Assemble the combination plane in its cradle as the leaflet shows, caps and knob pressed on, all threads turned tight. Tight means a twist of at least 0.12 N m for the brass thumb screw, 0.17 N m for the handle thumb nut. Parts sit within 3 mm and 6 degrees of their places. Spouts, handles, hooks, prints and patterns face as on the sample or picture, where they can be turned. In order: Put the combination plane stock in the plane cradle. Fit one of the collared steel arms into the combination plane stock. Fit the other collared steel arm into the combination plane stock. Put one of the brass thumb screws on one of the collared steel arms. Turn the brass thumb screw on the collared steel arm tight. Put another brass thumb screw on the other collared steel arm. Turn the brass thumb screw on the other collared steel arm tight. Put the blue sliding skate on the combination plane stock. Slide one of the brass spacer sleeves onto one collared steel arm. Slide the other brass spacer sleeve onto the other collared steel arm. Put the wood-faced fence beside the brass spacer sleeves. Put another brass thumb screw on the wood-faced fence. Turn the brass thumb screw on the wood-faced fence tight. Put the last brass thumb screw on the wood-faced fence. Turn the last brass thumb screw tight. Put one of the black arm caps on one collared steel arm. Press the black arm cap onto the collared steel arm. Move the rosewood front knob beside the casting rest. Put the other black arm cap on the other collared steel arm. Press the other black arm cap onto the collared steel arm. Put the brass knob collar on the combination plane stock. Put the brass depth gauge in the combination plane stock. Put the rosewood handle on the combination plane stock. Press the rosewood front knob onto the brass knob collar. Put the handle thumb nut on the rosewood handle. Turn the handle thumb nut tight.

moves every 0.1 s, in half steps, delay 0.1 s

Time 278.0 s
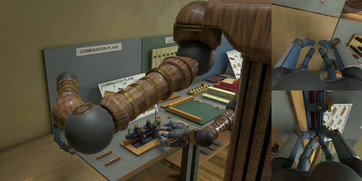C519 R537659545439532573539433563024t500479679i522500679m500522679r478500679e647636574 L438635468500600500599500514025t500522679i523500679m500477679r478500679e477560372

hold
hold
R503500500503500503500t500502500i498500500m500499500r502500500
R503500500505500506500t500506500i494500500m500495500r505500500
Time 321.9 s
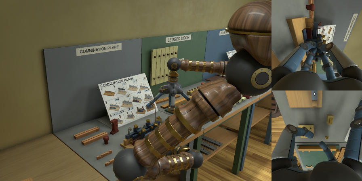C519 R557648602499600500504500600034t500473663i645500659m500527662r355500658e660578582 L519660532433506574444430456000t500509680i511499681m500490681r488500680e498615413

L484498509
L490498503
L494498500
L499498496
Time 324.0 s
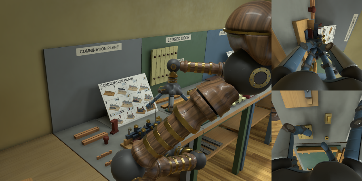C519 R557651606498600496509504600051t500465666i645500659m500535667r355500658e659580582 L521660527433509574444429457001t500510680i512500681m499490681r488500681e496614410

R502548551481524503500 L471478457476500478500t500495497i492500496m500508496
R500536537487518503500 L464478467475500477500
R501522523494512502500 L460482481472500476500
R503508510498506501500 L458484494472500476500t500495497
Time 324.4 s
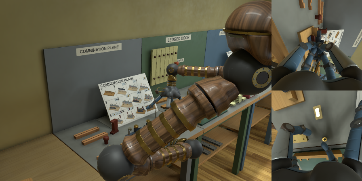C519 R557662617495598482526519595055t500463667i645500659m500537668r355500658e651583579 L516656519436530571433433468001t500510680i512499680m499490681r488500680e487603400

L454484502475500477500r507500496
R502498499 L452484509475500477500
L450486516474500475500
L449488523474500475500i493500496m500507496e470442520
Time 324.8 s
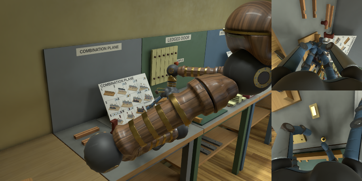C519 R557664619493598480530521593055t500463667i645500659m500537668r355500658e650583578 L505654518445558561420442483001t500510680i512499681m499490681r488500680e480590396

L448488526472500476500t500496497e471442530
L447488527472500476500
L448490528474500475500r506501496
L448490531474500475500
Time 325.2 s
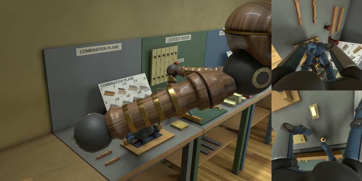C519 R556664619493598480530521593055t500463667i645500659m500537668r355500658e651583578 L495653523456576548412453493001t500510679i512499680m499490680r488500680e473577402

L447490530474500475500i493500496
L447490530474500475500
L448490531474500475500i493501496m499506496
L446490533474500475500i494501496
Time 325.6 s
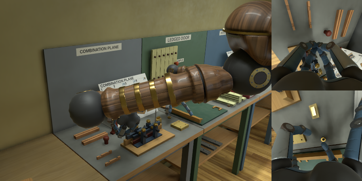C519 R556664619493598480530521593055t500463667i645500659m500537668r355500658e651583579 L482651529471591531405470500001t500510679i512500680m499490680r487501680e469564412

L447490530472500476500
L449490530473500478500
L454490529478500480500i494500497
L466492521484498485500
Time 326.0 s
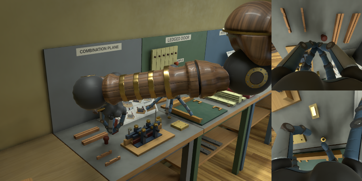C519 R556664619493598480530521593055t500463667i645500659m500537668r355500658e651583579 L469650537491599509401491505001t500510679i512500680m499490680r487501679e469558428

L479496510489498491500m500506497r506501497
L491496502495500497500
Lt500496498
hold
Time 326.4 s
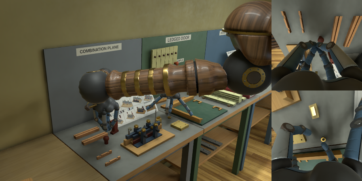C519 R556664619493598480530521593055t500463667i645500659m500537668r355500658e651583579 L464649540500600500400500505001t500510679i512500680m499490680r487501679e471557437

Lr505501497
R502500499
R502512499e482496497 Li494500497r505500497
R503524497499500498500e476498494
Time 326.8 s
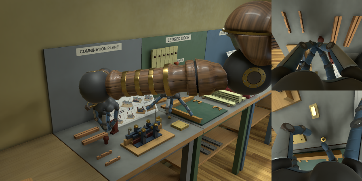C519 R556665619493598480530521593055t500463667i645500659m500537668r355500658e651583579 L464649540500600500400500505001t500510679i512500680m499490680r487501679e471557437

R502522496 Lt500497497
R501516492
R498506486
R499500480 Lm500505496
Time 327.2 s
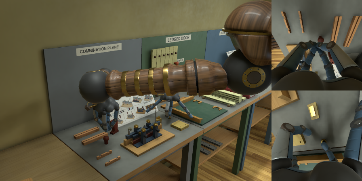C519 R556669618494598479530521593055t500463667i645500659m500537668r355500658e649584578 L464649540500600500400500505002t500511678i512500680m499490680r487501679e471557437

R496496474
R495498473 Lt500500499i499500500m500500499r501500500
R495500473 Lt500501500
R496498474
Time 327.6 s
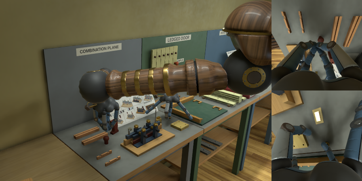C519 R555669613494598480530521593055t500463667i645500659m500537668r355500658e651586577 L464649540500600500400500505003t500512678i512500680m499489679r487501679e471557437

R498496476 Li498499499
R497492479 Lr503500499
R500482487 Lm500502500
R502474496 Lt500501498i497499496m500501497r502500497
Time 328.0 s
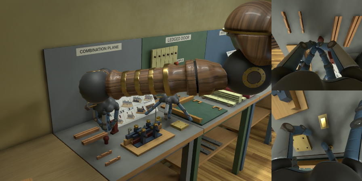C519 R554669608494598480530521593055t500463667i645500659m500537668r355500658e652588577 L464649540500600500400500505005t500513679i513500680m499488679r487501680e471557437

R502480499 Lt500500498i496499496m500502497r503500496
Lm500502497r503499497
hold
hold
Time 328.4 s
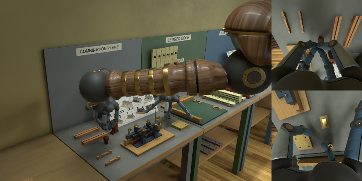C519 R554666607494598480530521593055t500463667i645500659m500537668r355500658e653587577 L464649540500600500400500505005t500513677i512500678m499489677r487501678e471557437

hold
Lm501502499
hold
hold
hold
hold
hold
Lm501503499r504498499
hold
hold
Lt500499500
hold
hold
hold
hold
Li496498499
hold
hold
Li496499498
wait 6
Lr504498498
hold
hold
hold
hold
hold
R508504512e488490502
R511510528
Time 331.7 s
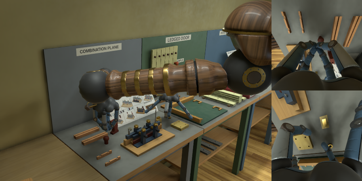C519 R554666608494598480530521593055t500463667i645500659m500537668r355500658e653587577 L464649540500600500400500505005t500513677i512499679m500488678r488500678e471557437

R512514539
R514518541
R513520534
R508520519
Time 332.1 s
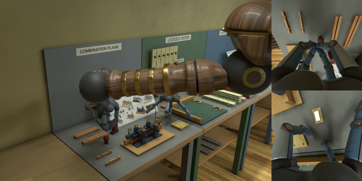C519 R556669616494598479530522593055t500463667i645500659m500537668r355500658e650585577 L464649540500600500400500505005t500513677i512499679m500488678r488500678e471557437

R503514503
R499506490
R497504479
R498504473
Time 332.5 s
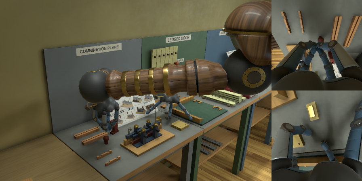C519 R556672618494598480530521593054t500463667i645500659m500537667r355500658e648586577 L464649540500600500400500505005t500513677i512499679m500488678r488500678e471557437

R498502473m500502502
R495502473
R494502471
R497500471t500499501m500503503 Lm500503498
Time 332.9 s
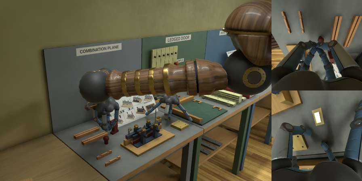C519 R555672612494598480530521593054t500463667i645500659m500537667r355500658e650588576 L464649540500600500400500505005t500513677i512499679m500488678r488500678e471557437

R498494476e497498500
R499486480
R501476489
R502468496m500499499
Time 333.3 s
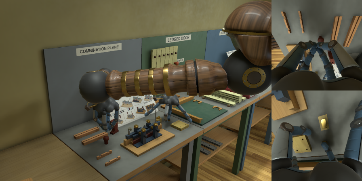C519 R554671608494598480530521593057t500462668i645500659m500539670r355500658e652588576 L464649540500600500400500505006t500513677i512499679m499488678r488500678e471557437

R502476499
hold
hold
hold
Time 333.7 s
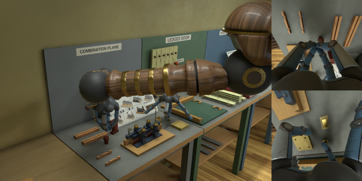C519 R553667607494598480530521593056t500462668i645500659m500538669r355500658e653587577 L464649539500600500400500505006t500513677i512499679m499488678r488500678e471557437

hold
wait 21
R506500508507500499500t500501499m500499499 L498494504500494500500
R508502519513500497500t500507494m500493494 L492488509500488500500
R513504534519498494500t500510495m500494497 L487482516500480500500
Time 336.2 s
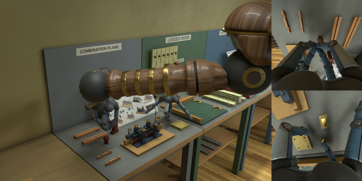C519 R554667609495598483530518594055t500463668i645500659m500537668r355500658e653587577 L463648540500600500400500502006t500513677i512499679m499488678r488500678e471557437

R515506542523498493500t500502499i500500499m500497499r501500501 L481476524500472500500e509488535
R514506535522498495500t500496502i501500499m500500498r499500500 L478472527500468500500
R511504522516498497500t500501499i502500498m500499498 L476470528500466500500
R506500510509500498500t500502498m500498498 L476470528500466500500
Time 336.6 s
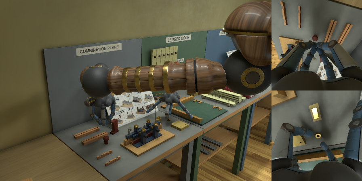C519 R557669617499600498529502596047t500466665i642500661m500533664r353500657e653585578 L458643546501600500402500480006t500513677i512499679m499488678r488500678e472555442

Rt500503498m500494499 L476470528501466502500
Rt500501499 L477472525500466503500
L478474524498468501500
Rt500501500 L484478519500478500500
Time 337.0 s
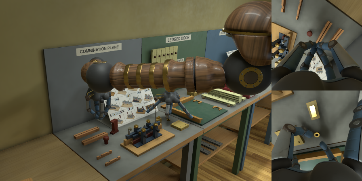C519 R557669618500600500529500596038t500470663i643500661m500528663r356500659e654585579 L452637552500600499411500455006t500513677i512499679m499488678r488500678e474553449

Rt500503500 L491486511501486502500
Rt500504498i502500498m500495497r500500499 L498492504501492502500
Rt500502500i503500497m500500501r498500498 Le506496516
Ri505500496m500501501r496500497
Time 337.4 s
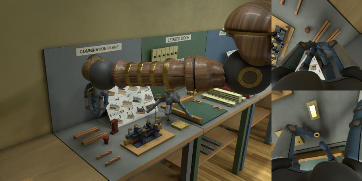C519 R557669618500600500529500596032t500473662i642500661m500525661r358500661e654585579 L450635554500600500416500446006t500513677i512499679m499488678r488500678e476552453

Rt500500501r497500497 L502498499
Ri504500496r497500497
Ri501500499
hold
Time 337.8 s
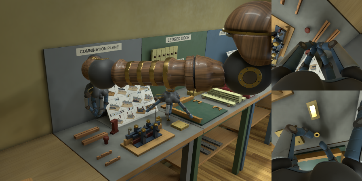C519 R557669618500600500529500596034t500473663i646500657m500527663r354500657e654585579 L450635554500600500415500447006t500513677i512499679m499488678r488500678e475551453

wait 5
R503514500e485498497 Li496498498
R501528502
R500532500
R502530499 Li496499498
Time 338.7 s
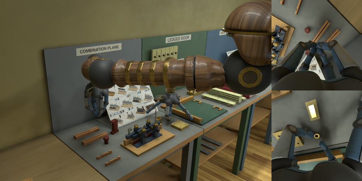C519 R557672619500600500529500596034t500473663i646500657m500527663r354500657e653585578 L450635554500600500415500447006t500513677i512499679m499488678r488500678e475551453

R503518497500500500500
R503504497
hold
hold
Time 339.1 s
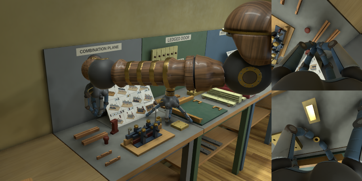C519 R557677619500600500529500596034t500473663i646500657m500527663r354500657e651587577 L450635554500600500415500447006t500513677i512499679m499488678r488500678e475551453

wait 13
R503500497t500504500m500496500
Rt500505500m500495500
R502500499t500505500m500495500
Rt500505500m500495500
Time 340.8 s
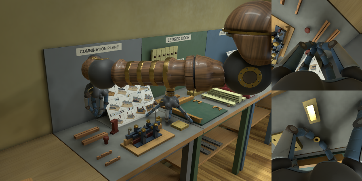C519 R557677618500600500529500596028t500476663i646500657m500524663r354500657e652587577 L450635554500600500415500447006t500513677i512499679m499488678r488500678e475551453

Rt500505500m500495500
Rt500505500m500495500
Rt500501499m500498498r501500501
Rt500502497i495500504m500495495r505500505
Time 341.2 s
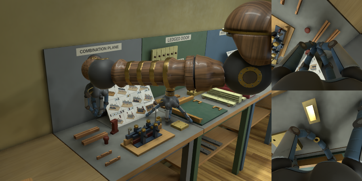C519 R557677618500600500529500596019t500481664i646500657m500520664r354500657e651587577 L450635554500600500415500447006t500513677i512499679m499488678r488500678e475551453

Ri493500506m500494495r507500506
Rt500504498i492500506m500494497r508500506
R503494497i492500506m500495498r508500506
R503490497i492500506r508500506
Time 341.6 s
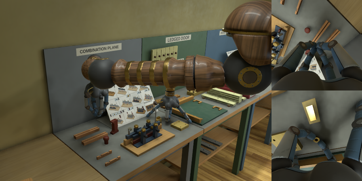C519 R557677618500600500529500596018t500481662i640500662m500519662r361500663e651587577 L450635554500600500415500447006t500513677i512499679m499488678r488500678e475551453

R502486499i492500505r508500505
R502478499i492500505r508500505
R503460500500494500500i492500505r507500505
R503440500500488500500i493500504r508500504e499470514
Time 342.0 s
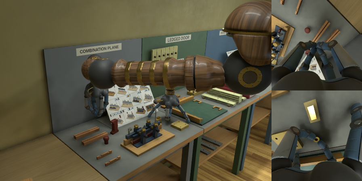C519 R557675618500600500529500596017t500482663i631500669m500519663r369500669e652586577 L450635554500600500415500447006t500513677i512499679m499488678r488500678e475551453

R502416499500482500500i493500504r505500503e501458520
R502400499500478500500e501452520
R502394499497476500500r502500501e500450518
R500392497497476500500e494448518
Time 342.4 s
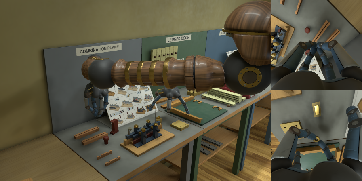C519 R557657618500600501517499599017t500482663i622500674m500519663r377500674e655578582 L450635554500600500415500447006t500513677i512499679m499488678r488500678e475551453

R495396488499474498500e487448516
R485402479499472498500e481450511
R467426458499472498500e463464503
R450454435500472500500e449478496
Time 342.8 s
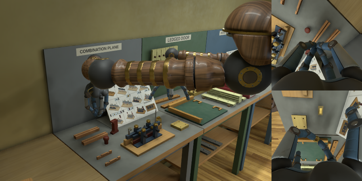C519 R555634616500600500496500600017t500482663i621500674m500519663r379500675e656567586 L450635554500600500415500447006t500513677i512499679m499488678r488500678e475551453

R438478421500472500500e441488490
R434492417500474500500e435496485
R434498417499476498500e432500479
R437500417498476501500e432498479
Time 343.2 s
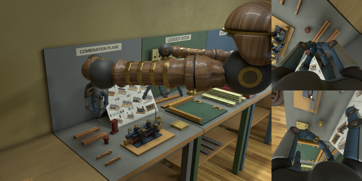C519 R542628600500600500475500597017t500482663i621500674m500519663r379500675e646564584 L450635554500600500415500447006t500513677i512499679m499488678r488500678e475551453

R437498417498476501500e432498476
R437498417498476501500e430498473
R437498417498476501500e429498469
R436498418501476502500e426494466
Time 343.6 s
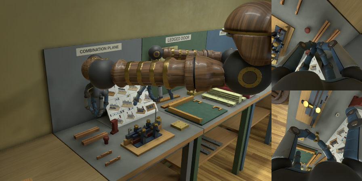C519 R527628582501600499458501591017t500482663i621500674m500519663r379500675e632563579 L450635554500600500415500447006t500513677i512499679m499488678r488500678e475551453

R437500417501476502500e426494463
R438498418498476501500e428496459
R437496420498476501500e427494454
R437498417501476502500e426492450
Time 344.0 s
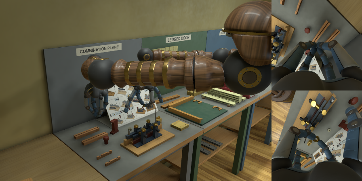C519 R512628564501600499441501581017t500482663i621500674m500519663r379500675e616562572 L450635554500600500415500447006t500513677i512499679m499488678r488500678e475551453

R437504417501476502500e426494444
R441512421498474501500e431500441
R455538438498472501500e450514448
R472564461500474503500e464528457
